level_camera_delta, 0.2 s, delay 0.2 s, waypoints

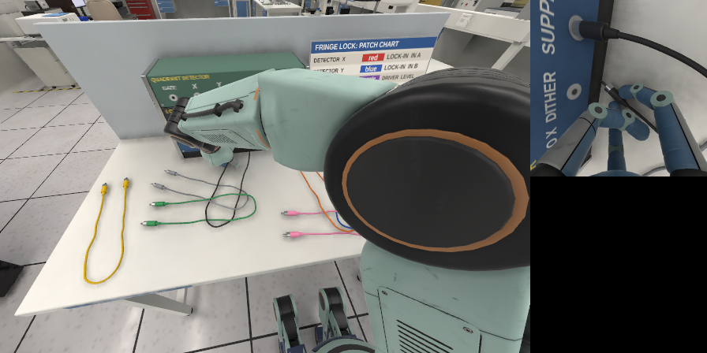R -119 403 432, 10 85 52, -18 53 -83, 21, tips 0 28 103, 12 2 144, -15 2 144. Base. Head -9 49. Camera 1276, 0 75 66, 100 0 0

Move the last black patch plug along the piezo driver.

R498492502500500500522t500500497i510526506m500521505 B500500500 E499500
